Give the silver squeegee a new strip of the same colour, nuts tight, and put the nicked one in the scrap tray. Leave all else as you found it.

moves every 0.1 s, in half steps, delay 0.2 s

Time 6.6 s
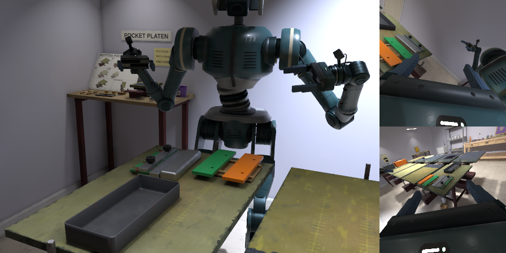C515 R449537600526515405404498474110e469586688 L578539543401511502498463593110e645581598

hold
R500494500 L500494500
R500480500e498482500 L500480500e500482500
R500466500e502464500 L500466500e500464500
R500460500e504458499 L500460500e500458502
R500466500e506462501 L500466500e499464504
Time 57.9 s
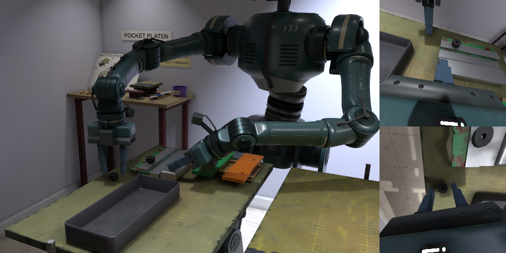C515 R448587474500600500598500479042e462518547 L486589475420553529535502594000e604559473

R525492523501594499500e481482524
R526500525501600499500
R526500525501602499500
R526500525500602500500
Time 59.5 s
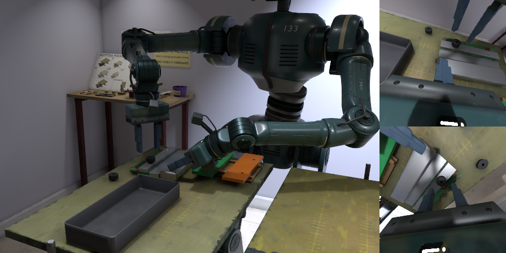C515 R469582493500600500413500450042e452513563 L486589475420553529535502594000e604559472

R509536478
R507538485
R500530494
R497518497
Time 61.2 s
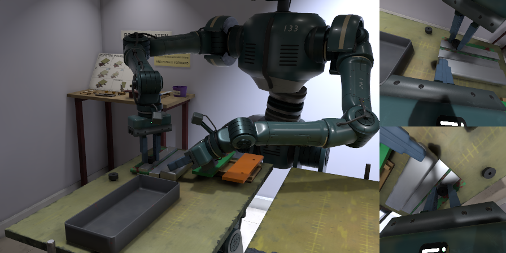C515 R471589490500600500422500437025e453516560 L487589475420553529535502594000e604558473

R497504497501382499500
R497504497501382499500
R497504497501384499500e500494500
R497504497501384499500
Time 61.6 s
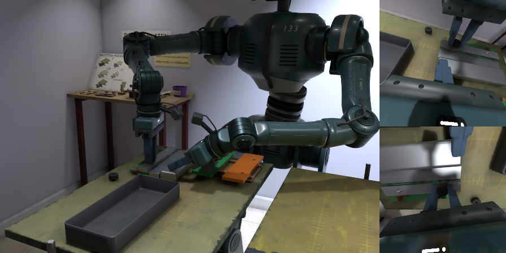C515 R471589490500600500499500400025e453516560 L487589475420553529535502594000e604559473

R497504497501382499500
R497504497501382499500
R497504497501382499500e502496496
R497504497501382499500
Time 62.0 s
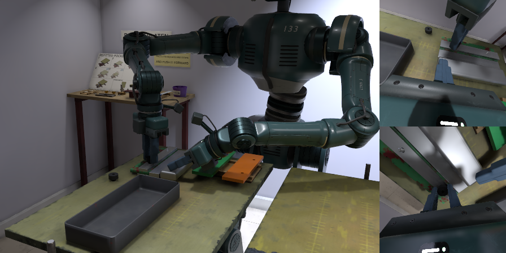C515 R471589490499600500577500437025e453516560 L486589475420553529535502594000e604559472

R497504497500382500500
R497504497500382500500e500500500
R497504497500382500500
R497504497500382500500
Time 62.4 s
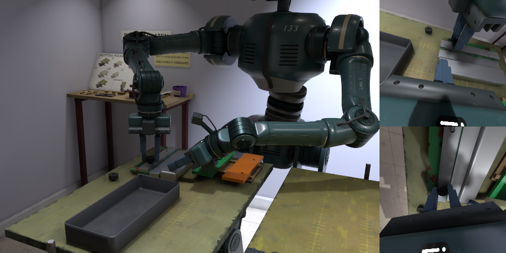C515 R471589490499600500598501521025e453516560 L486589475420553529535502594000e604558473

R497504497500384500500e500494497
R497504497500382500500
R499504496500382500500
R497504497500384500500
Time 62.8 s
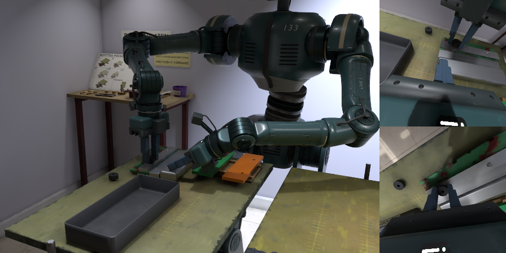C515 R471589490500600499545501590025e453515560 L486589476420553529535502594000e604559472

R499504499500382500500e500498500
R499504499500382500500
R499504499500382500500
R499504499501382499500e500496500
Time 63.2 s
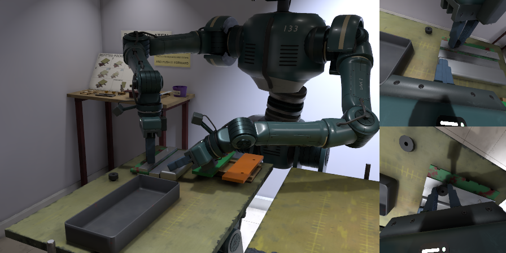C515 R471589490500600499458501591025e453515560 L487589475420553529535502594000e604558473

R499504499501384499500
R499504499501382499500
R499504499501410499500
R499504499501458499500
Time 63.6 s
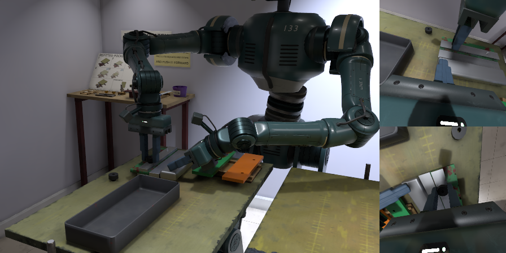C515 R471589490500600499403500523025e453515560 L486589475420553529535502594000e604559473

hold
hold
R497504497500550500510e500492500
R497504497500600500500
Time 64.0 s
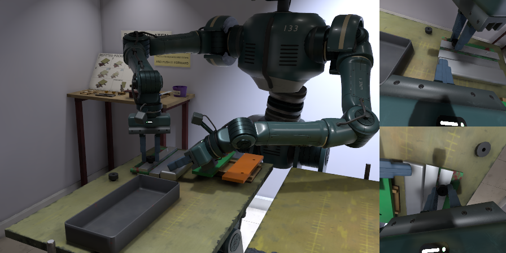C515 R471589490500600500400500493025e453516560 L486589475420553529535502594000e604559473

R497504497503616500500
R497504497501616499500e500500500
R496504496500618500500
R494502497501618501500
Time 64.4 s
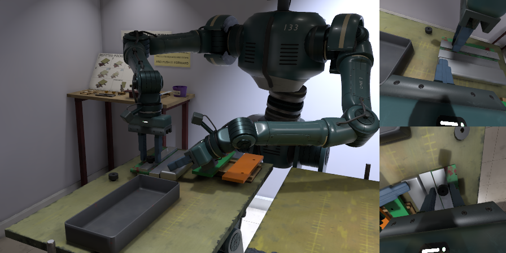C515 R471589490500600500420500560035e453515560 L486589475420553529535502594000e604558473

R496502498501618501500e500500500
R497504497500616500500
R497504497500616500500e500498500
R497504497501618499500
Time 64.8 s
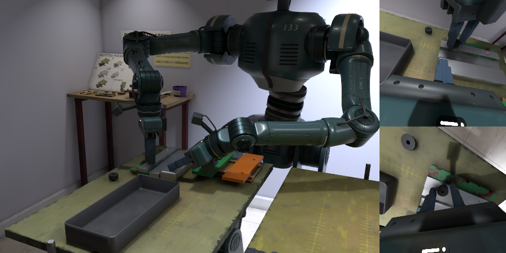C515 R470589490499600499497501600035e453515560 L486589475420553529535502594000e604559473

R499502496500618500500e502500496
R497504497500618500500
R497504497500616500500e500498500
R496504498500616500500
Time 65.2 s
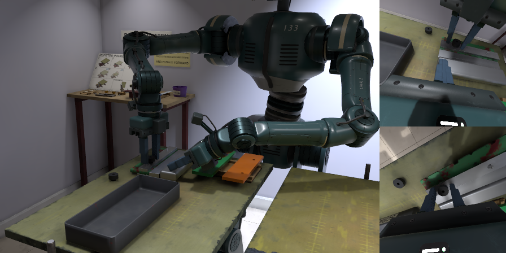C515 R470589490499600500576501565035e453516560 L486589475420553529535502594000e604559473

R497502497500618500500
R497504497501618499500e502498496
R497504497501616499500
R497504497500618500500
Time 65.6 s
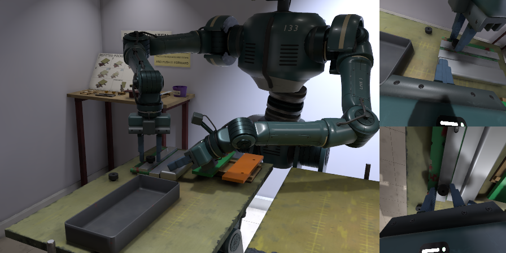C515 R470589490499600500598501481035e454515559 L486589475420553529535502594000e604559473

R497504497500618500500e500502500
R497504497500618500500
R497502497500618500500
R499504499500618500500e498498504
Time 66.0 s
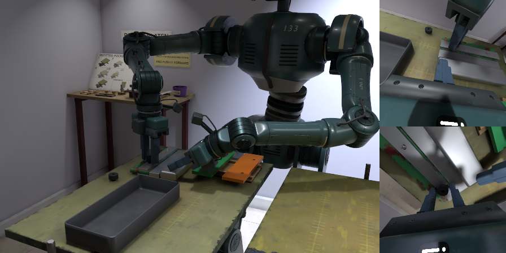C515 R470589490500600500547500411035e454516559 L486589475420553529535502594000e604559473

R497504497500616500500
R499504496500616500500
R497504497501618499500e500498500
R497502497500610500500
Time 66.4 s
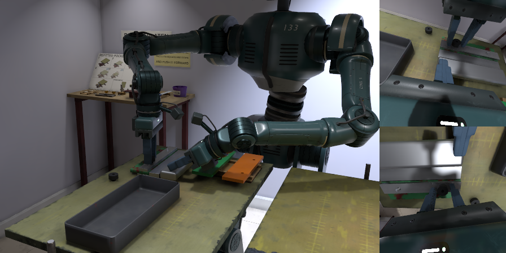C515 R470589490500600500460500408035e453516560 L487589475420553529535502594000e604558473

R497502497500568500500
hold
R497504497
hold
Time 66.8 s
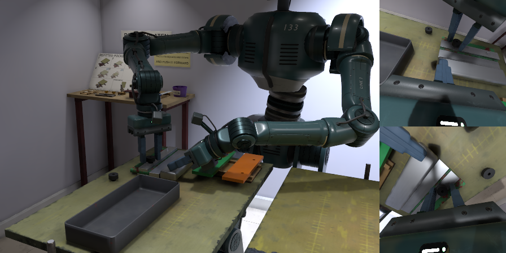C515 R470589490500600500413500450035e453516560 L487589475420553529535502594000e604558473

hold
hold
R497504497500450500466
R497504497500400500500
R497504497501384499500e500494500
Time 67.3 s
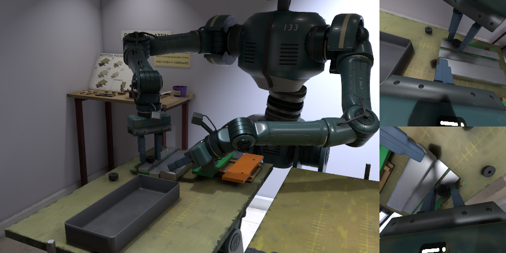C515 R470589490500600500422500437032e453516560 L486589475420553529535502594000e604558473

R496504498501384499500
R497502497500384500500
R497502497500382500500e500500500
R497502497501382499500
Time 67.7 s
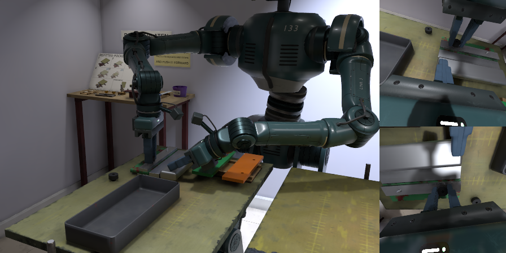C515 R471589490500600500499500400023e453516560 L486589475420553529535502594000e604559473

R497502497501382499500e500494500
R497504497501384499500
R497504497500384500500
R497504497501382499500e500494500
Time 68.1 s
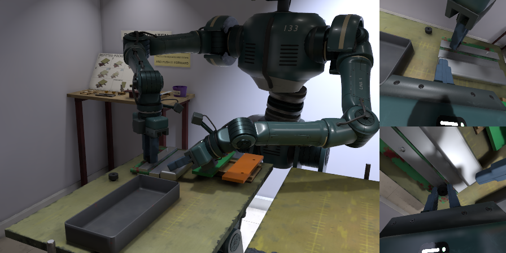C515 R471589490500600500578500437023e453516560 L486589475420553529535502594000e604559473

R497504497501382499500
R497504497500382500500
R497504497500382500500
R497504497501384499500e500496500
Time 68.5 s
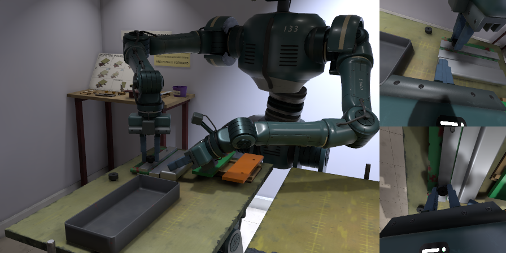C515 R471589490499600500598501522023e453515560 L486589475420553529535502594000e604559472

R497504497501384499500
R497504497500382500500
R497504497501382499500e500498500
R497504497501382499500
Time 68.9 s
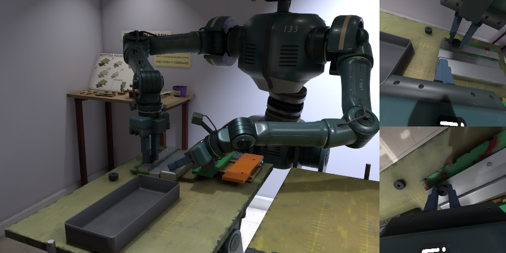C515 R471589490499600499545501590023e453515560 L486589475420553529535502594000e604559472

R497504497500382500500
R497504497500382500500e500496500
R497504497500384500500
R497504497500384500500
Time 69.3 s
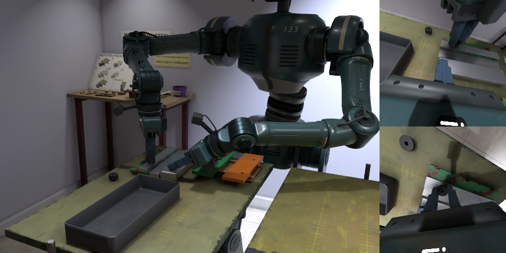C515 R471589490500600499458501591023e453515560 L487589475420553529535502594000e604559472

R497504497500382500500e500498500
R497504497500382500500
R497504497500392500500
R497504497500432500500
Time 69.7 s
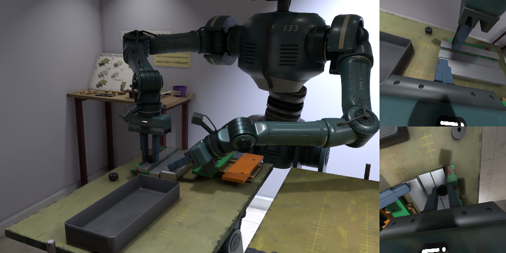C515 R471589490500600499403500523023e453515560 L487589475420553529535502594000e604559473

hold
R497504497500496500500
hold
hold
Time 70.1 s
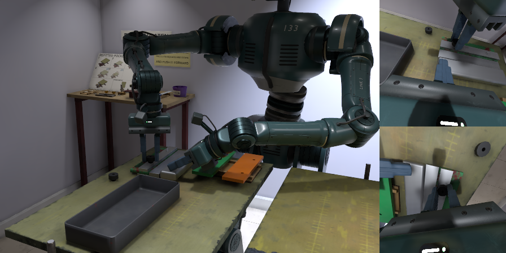C515 R471589490500600500400500493023e453515560 L486589475420553529535502594000e604559473

R497504497500550500511e500494500
R497504497500600500500
R497502497500616500500
R497504497500616500500e500500497
R497504497501618499500
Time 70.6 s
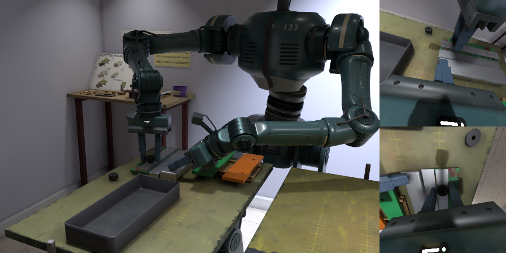C515 R471589490500600499409501540034e453515560 L487589475420553529535502594000e604558473

R499502496501618499500
R496502496500618500500e502498496
R497504497501616501500
R497504497500616500500
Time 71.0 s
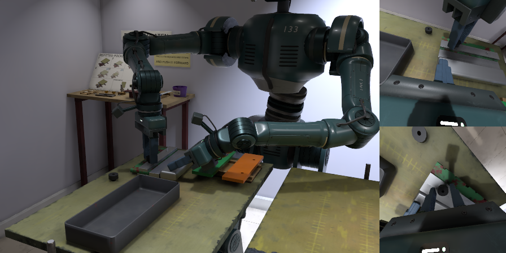C515 R471589490500600499475501597034e453515560 L487589475420553529535502594000e604559472

R497504497500618500500e500500500
R496504498501618499500
R497504497501616499500e502498496
R497504497500618500500
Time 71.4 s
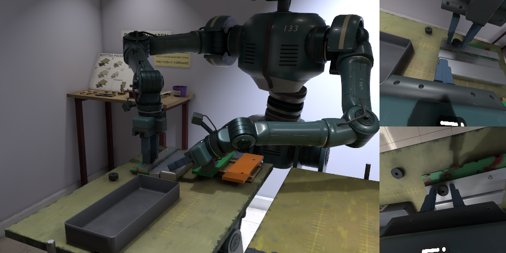C515 R470589490499600499560501580034e453515560 L486589475420553529535502594000e604559473

R497502497500618500500
R497504497500616500500e502500496
R497504497500616500500
R497502497501618499500
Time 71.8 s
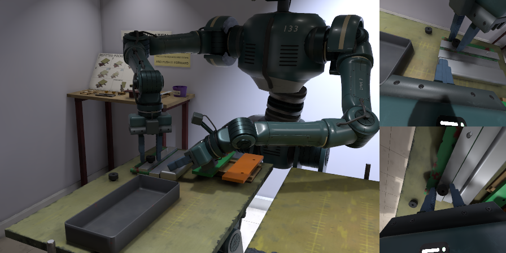C515 R470589490499600500600501503034e453515560 L486589475420553529535502594000e604559472

R497504497501618499500e500500503
R497504497500616500500
R497504497500618500500
R499504499500618500500e500500497
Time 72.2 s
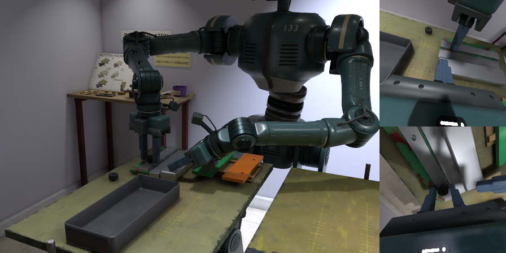C515 R470588490500600500565500424034e454515559 L486589475420553529535502594000e604558473

R497504497500618500500
R499502496500616500500
R497504497501616499500e500496500
R497504497501618499500
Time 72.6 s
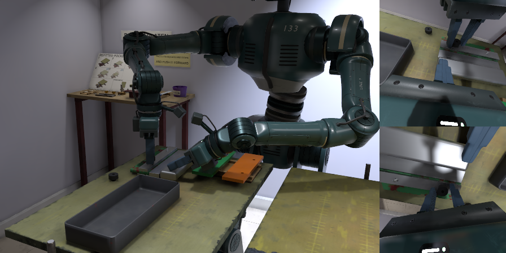C515 R471589490500600500481500402034e453516560 L487589475420553529535502594000e604559472

R497502497500610500500
R497504497500568500500
R497504497500522500500
R497504497
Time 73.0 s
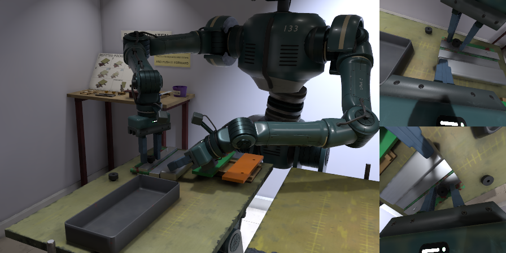C515 R471589490501600500415500447034e453516560 L487589475420553529535502594000e604559472

hold
R497504497500492500466
R497504497500450500500
R497504497501406499500e502494496
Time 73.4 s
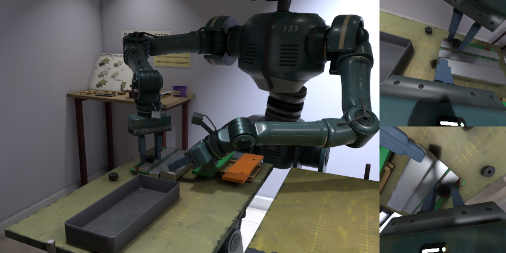C515 R471589490500600500414500450034e453516560 L486589475420553529535502594000e604559472

R496504498501386499500
R497504497500382500500
R496504496500382500500
R496504496501384499500e502496496
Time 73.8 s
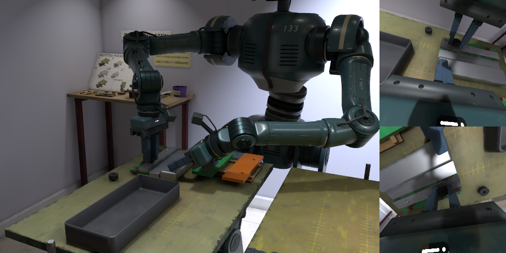C515 R471589490500600500466500406023e453516560 L487589475420553529535502594000e604559472

R496504496501384499500
R496504496501382499500
R496504496500382500500e500496500
R496504496500382500500
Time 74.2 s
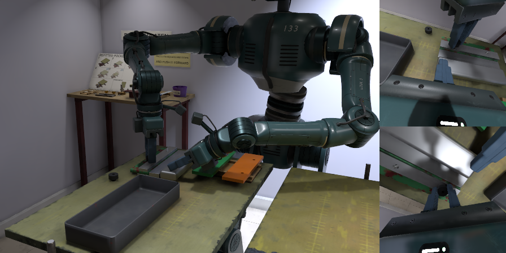C515 R471589490500600500552500415023e453516560 L487589476420553529535502594000e604559473

R496504496500382500500
R496504496500384500500e500500500
R497504494500384500500
R497504494500382500500
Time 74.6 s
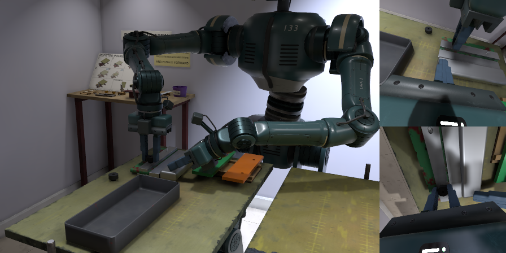C515 R471589490499600500599501488023e453515560 L487589475420553529535502594000e604558473

R497504494501382499500e502498496
R497504494501382499500
R497504494500384500500e500498500
R497504494500384500500
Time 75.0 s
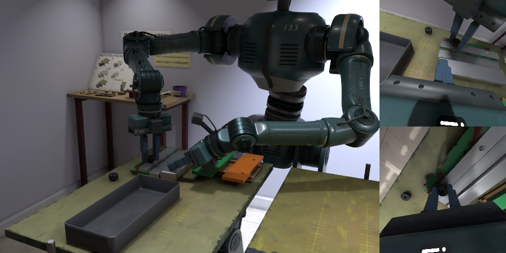C515 R471589490499600500571501570023e453515560 L486589476420553529535502594000e604559473

R499504496501382499500e502496496
R499504496501382499500
R499504496500382500500
R499504496501382499500e500498500
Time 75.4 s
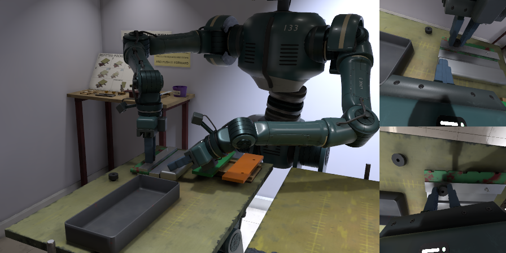C515 R470588490500600499490501599023e453515560 L486589476420553529535502594000e604559473

R499504496501382499500
R499504496500382500500
R497504497501382499500e500498503
R497504497501392499500
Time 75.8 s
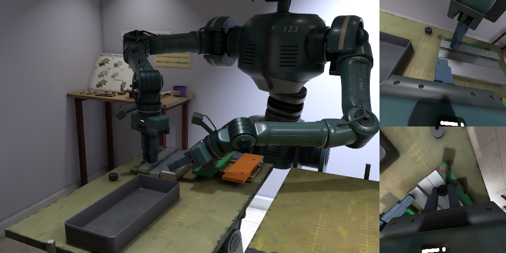C515 R471588490500600499416500554023e453515560 L487589475420553529535502594000e604559472

R497504497500434500500
R497504497500476500500
hold
hold
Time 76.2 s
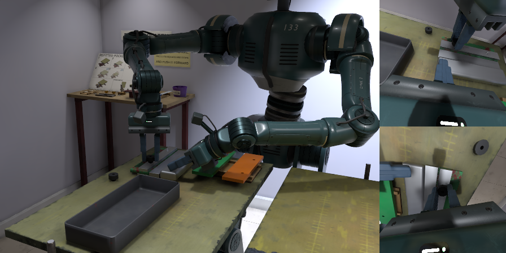C515 R471588490500600500400500494023e453515560 L486589475420553529535502594000e604558473

R497504497501550499511
R497504497501600499500e500498500
R497504497500616500500
R497502497500616500500e500496497
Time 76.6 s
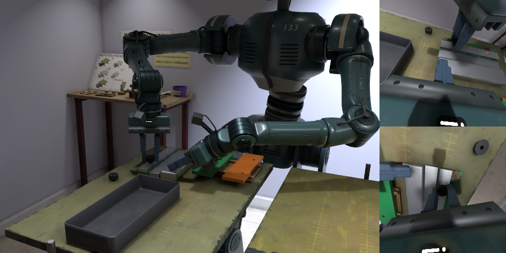C515 R471589490500600500402500519028e453515560 L486589475420553529535502594000e604558473

R496504498500618500500
R496504496500618500500
R497504497501618499500e502500496
R497504497501616499500
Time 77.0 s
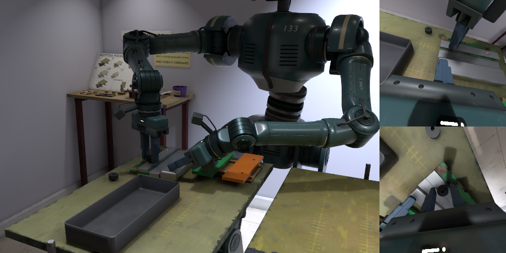C515 R470589490500600499454501589034e453515560 L486589475420553529535502594000e604559472

R497502497501616501500
R497504497501618501500e502498496
R497504497500618500500
R497502497500616500500
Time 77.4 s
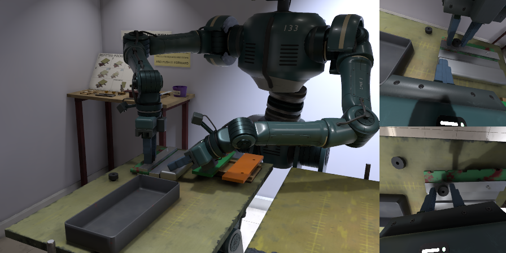C515 R470588490499600500540501591034e453515560 L486589475420553529535502594000e604559473

R497504497501616499500e500500503
R497504497500618500500
R497504497500618500500
R499504499500618500500e500498500
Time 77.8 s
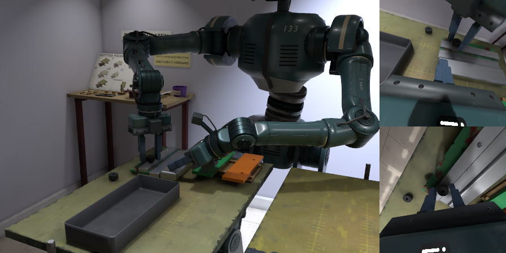C515 R470588490499600500597501526034e453515560 L487589475420553529535502594000e604558473

R497504497500616500500
R497504497501616499500
R497504497501618499500e500500500
R497502497500618500500
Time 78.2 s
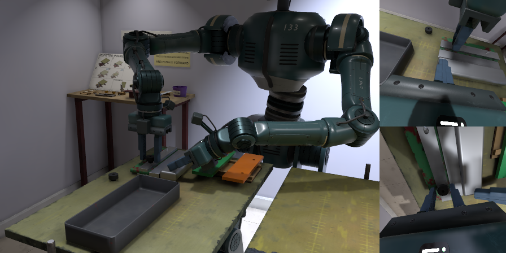C515 R470588490499600500581501441034e454516559 L487589475420553529535502594000e604558473

R497502497500616500500
R497504497500616500500e498498504
R497504497500618500500
R497504497500618500500
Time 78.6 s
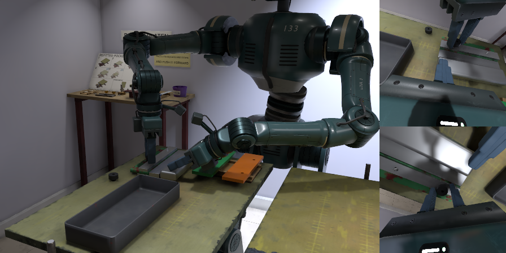C515 R470588490500600500504500400034e453516560 L487589475420553529535502594000e604559473

R497504497500618500500e500500500
R497504497500608500500
R499504496500566500500
R497504497501524499500
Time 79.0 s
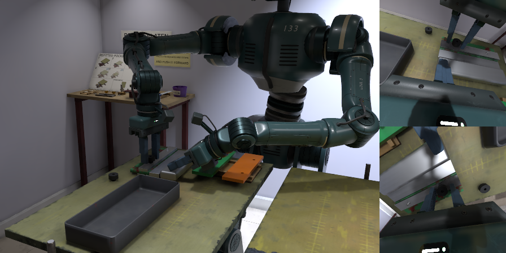C515 R470588490500600500425500434034e453516560 L486589475420553529535502594000e604558473

hold
hold
R499504499500448500466
R499504499500400500500e500496500
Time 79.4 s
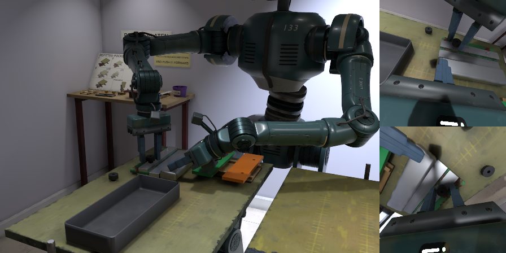C515 R470588490500600500413500451034e453516560 L486589475420553529535502594000e604558473

R499504499500384500500
R497502497500382500500
R497502497501382499500e500496500
R497502497501382499500
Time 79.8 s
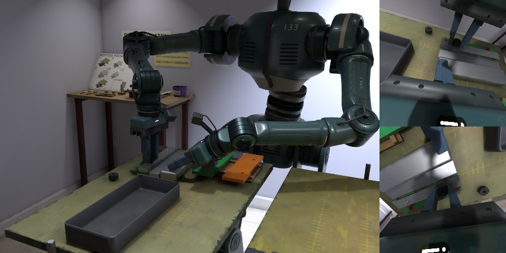C515 R471589490500600500466500406024e453516560 L486589475420553529535502594000e604558473

R499502499501382499500
R499502499501384499500e500498500
R499502499501384499500
R497502500501382499500e500494497
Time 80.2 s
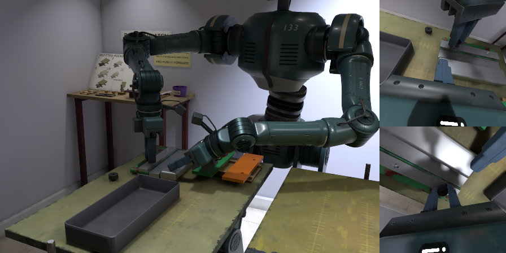C515 R471589490500600500552500415024e453516560 L486589475420553529535501594000e604558473

R497502500501382499500
R497502500501382499500
R497502500501382499500e500498500
R497502500500382500500
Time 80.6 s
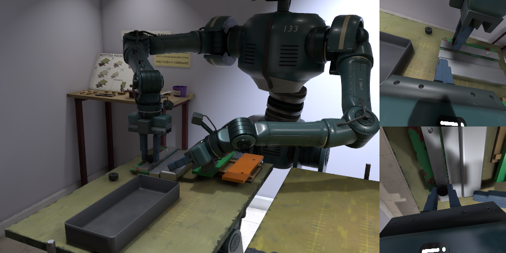C515 R471588490499600500599500488024e453515560 L486589475420553529535502594000e604559472

R497502500500384500500
R497502500501384499500e500498500
R497502500501382501500
R496502498500382500500
